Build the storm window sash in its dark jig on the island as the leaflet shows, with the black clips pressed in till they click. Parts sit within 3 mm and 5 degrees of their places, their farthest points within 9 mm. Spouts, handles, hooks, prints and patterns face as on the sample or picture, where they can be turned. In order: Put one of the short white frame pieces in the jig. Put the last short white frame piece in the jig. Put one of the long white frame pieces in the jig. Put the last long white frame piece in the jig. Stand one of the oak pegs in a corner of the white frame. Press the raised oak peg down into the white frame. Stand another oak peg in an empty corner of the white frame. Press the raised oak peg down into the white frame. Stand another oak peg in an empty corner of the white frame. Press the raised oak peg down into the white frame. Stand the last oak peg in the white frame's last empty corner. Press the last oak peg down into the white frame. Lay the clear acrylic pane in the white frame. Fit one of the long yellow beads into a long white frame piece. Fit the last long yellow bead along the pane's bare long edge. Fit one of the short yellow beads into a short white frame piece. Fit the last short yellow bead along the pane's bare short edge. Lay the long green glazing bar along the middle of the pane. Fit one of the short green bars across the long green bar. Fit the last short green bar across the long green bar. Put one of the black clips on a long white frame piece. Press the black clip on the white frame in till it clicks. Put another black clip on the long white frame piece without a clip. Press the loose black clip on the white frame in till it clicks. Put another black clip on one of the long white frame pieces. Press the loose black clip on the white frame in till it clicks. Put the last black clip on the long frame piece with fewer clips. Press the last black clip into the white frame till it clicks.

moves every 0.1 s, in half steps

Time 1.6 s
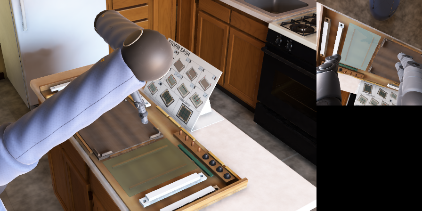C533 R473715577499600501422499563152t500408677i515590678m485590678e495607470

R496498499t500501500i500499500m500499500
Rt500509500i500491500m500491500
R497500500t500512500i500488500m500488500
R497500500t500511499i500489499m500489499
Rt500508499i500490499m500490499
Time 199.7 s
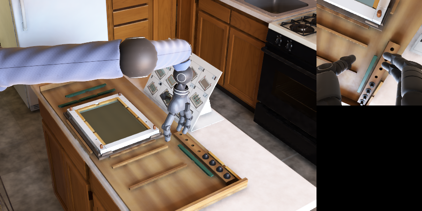C533 R524761603491599493565511575074t500451677i515547678m485548678e486633521

R580496442498532499500e501516488
R581496440498530499500e502518494
R579498443498530499500e503520500
R562514456498524499500e504528508
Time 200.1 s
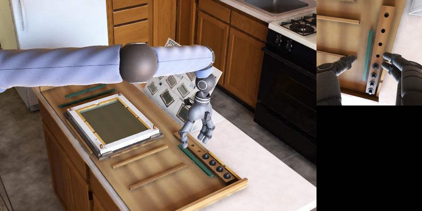C533 R543762591489599495581512558074t500451677i515547678m485548678e486636517

R542532469498516499500e504530518
R521532485498508496500
R504522495
R496508499
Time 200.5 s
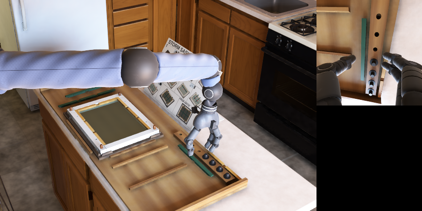C533 R547768587489599494584512553074t500451677i515547678m485548678e486640519

R494500501500500500500
hold
hold
hold
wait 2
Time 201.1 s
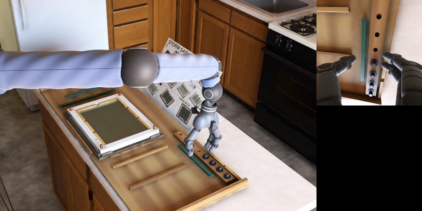C533 R547769588489599494584512553074t500451677i515547678m485548678e486641519

R497504500
R497510500
R496512502
R496510502
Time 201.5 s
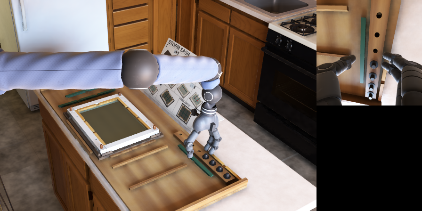C533 R547771588489599494584512553074t500451677i515547678m485548678e486642520

R496506499
R492500497
R486496495
R482496491
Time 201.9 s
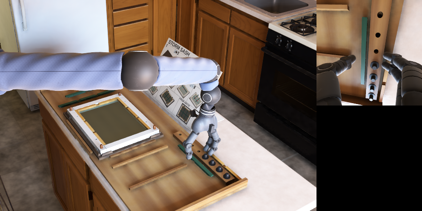C533 R546772587489599494584512553075t500451677i515548678m485548678e486643518

R475496487
R473496486i500499500
R472498484
R472498484i500498500m500498500
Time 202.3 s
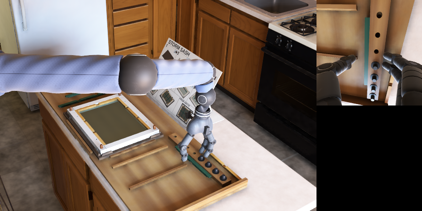C533 R541772584490599494584512553075t500451677i515549678m485549678e486642512

R475496487
R480496490
R488498496500500500500m500497500
hold
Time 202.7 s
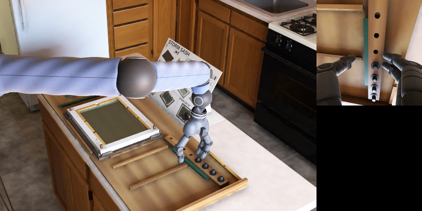C533 R538772582490599494584512553075t500451677i515548678m485549678e485642508

Rm500497500
R496496499m500497500
R496494499m500497500
R497488500e501496508
R499478502m500497500e501492508
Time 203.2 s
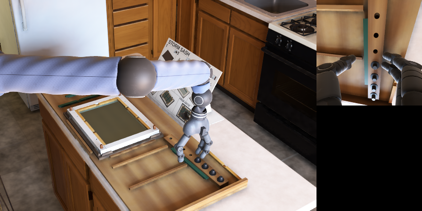C533 R538771582490599495584512553073t500451677i515547678m485546678e485641507

R508462503i500501500m500499500e500486507
R520454507502500497500t500504496i500496495m500496494e501484513
R545462516503500492500t500509490i500488483m500489482
R568478522504500491500t500512484i500488483m500489483
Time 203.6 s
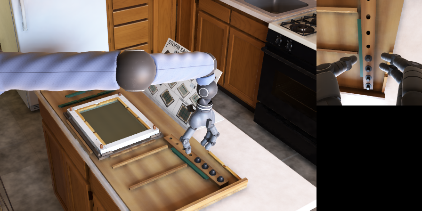C533 R546763584493600497584508553056t500458670i515537667m485536666e485637509

R578496525505500489500t500511486i500490488m500490489
R578508525505500489500t500508492i500490496m500490497
R556524519504500491500i500489499m500488499
R530536510503500492500t500503499i500488500m500489500e505526531
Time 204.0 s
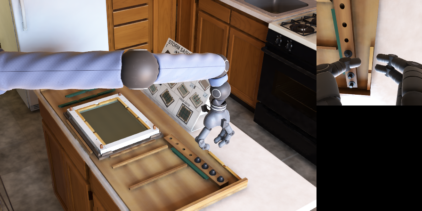C533 R561768589499600500585501553034t500468658i515525660m485524660e486641518

R510532503t500505500i500495500m500495500e503522520
R502518501t500506500i500495500m500496500
R497508500501500498500t500506500
Rt500504500
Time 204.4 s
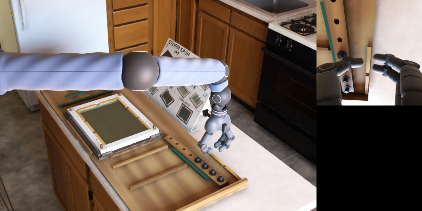C533 R562772589500600501585500553022t500475659i515519660m485519660e486644520

Rt500504500
Rt500505500
Rt500501499i500499499m500499499
Rt500501500i500499500m500499500
Rt500501500i500501500m500500501
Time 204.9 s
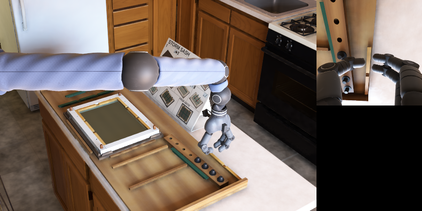C533 R562772589500600501585499553017t500478658i515518660m485518659e486644519

Ri500501501m500501501
hold
Rt500501500
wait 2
R500502493
R506510485
R512520474
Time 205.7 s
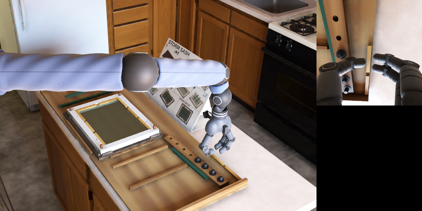C533 R563773588500600501585500553016t500480658i515519660m485519660e487645519

R515524469
R511522478
R501518491
hold
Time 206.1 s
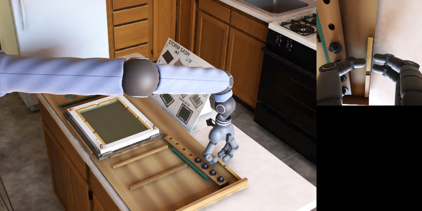C533 R566779583500600501585500553016t500480658i515519660m485519660e487648519

R497498500
hold
Rt500504500i500495499m500495499
Rt500505500
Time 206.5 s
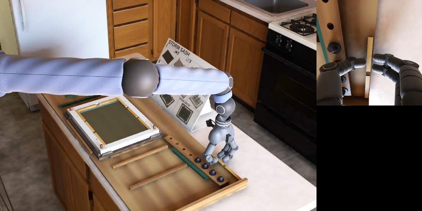C533 R566780583500600501585499553012t500482658i515517660m485517660e487649519

Ri500495500m500495500
Rt500503500i500495500m500495500
Rt500503500i500495500m500495500
Rt500500499i500499499m500499499
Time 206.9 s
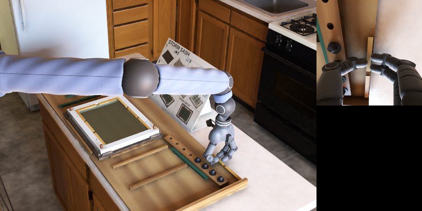C533 R566779583500600501585499553005t500485659i515512660m485512660e487649519

Rt500502498i500499498m500499498
hold
Rt500504498i500497499m500497499
hold
Rt500504498i500496499m500496499
R497496500t500505498
R497486500i500496498m500496498
